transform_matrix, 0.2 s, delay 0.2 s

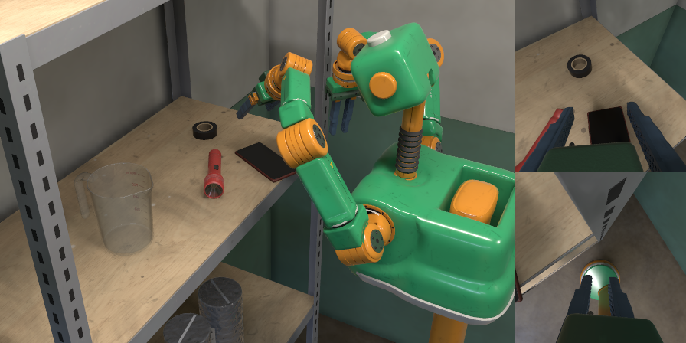R 274 -184 62, 13 -10 -99, -64 -76 -1, 20. L 427 -59 131, 61 -35 -72, -50 -87 -1, 65. Camera -247 1095 847, 42 -72 -55, -87 -49 -2
right matrix: 0.754 -0.644 0.127 0.274 -0.637 -0.765 -0.096 -0.184 0.159 -0.008 -0.987 0.062; gripper: 0.020
left matrix: 0.617 -0.501 0.607 0.427 -0.361 -0.866 -0.347 -0.059 0.699 -0.005 -0.715 0.131; gripper: 0.065

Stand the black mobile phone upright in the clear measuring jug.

right matrix: 0.753 -0.645 0.128 0.275 -0.638 -0.764 -0.096 -0.184 0.160 -0.009 -0.987 0.062
left matrix: 0.763 -0.443 0.471 0.447 -0.322 -0.892 -0.318 -0.069 0.561 0.091 -0.823 0.059; gripper: 0.080
